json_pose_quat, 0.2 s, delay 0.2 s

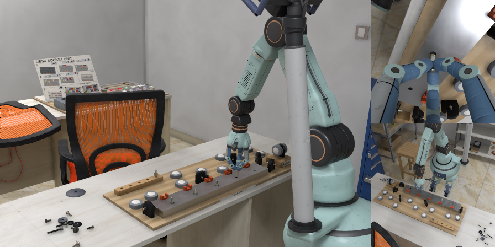R 359 -58 87, 2 -1 -100, 100 0 2, 3, tips 0 -9 146, 8 4 147, -9 5 146. Base. Camera -651 1129 748, 71 -64 -30, -67 -75 2
{"arm": {"position": [0.359, -0.058, 0.087], "rotation": [0.012, 0.708, 0.706, 0.004], "gripper": 0.003, "thumb": [0.000, -0.009, 0.146], "index": [0.008, 0.004, 0.147], "middle": [-0.009, 0.005, 0.146]}, "base": [0.000, 0.000, 0.000]}

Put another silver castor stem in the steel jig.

{"arm": {"position": [0.360, -0.057, 0.077], "rotation": [0.019, 0.708, 0.706, 0.013], "gripper": 0.000, "thumb": [0.000, -0.005, 0.144], "index": [0.001, 0.001, 0.143], "middle": [-0.002, 0.000, 0.142]}}
